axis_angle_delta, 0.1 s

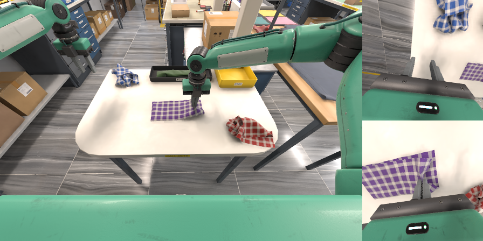R 573 -61 46, -1 0 -100, 4 -100 0, 2. L 672 414 161, 0 0 -100, 0 -100 0, 41. Base. Head 0 52. Camera 131 1 488, 61 0 -79, 0 -100 0

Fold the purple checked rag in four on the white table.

right position: 0.1 0.1 0.6; gripper: 0.0
left position: 0.0 0.0 0.0
base: 0.0 0.0 0.0
